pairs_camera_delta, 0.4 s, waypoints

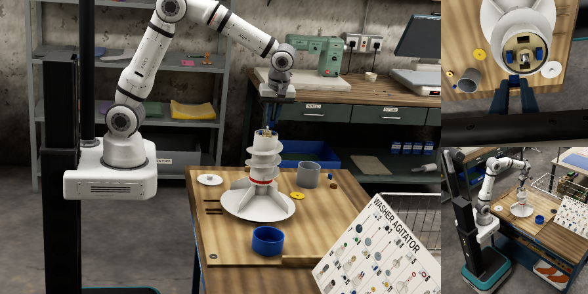R 171 -92 1823, -10 82 56, -99 -3 -14, 15. Base. Camera 917, 9 -92 -37

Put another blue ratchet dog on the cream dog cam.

position x=-18 y=+6 z=-9 rotation rx=+0.1 ry=-1.2 rz=-0.2 grip=-6 | base forward=+0 left=+0 turn_left=+0.0
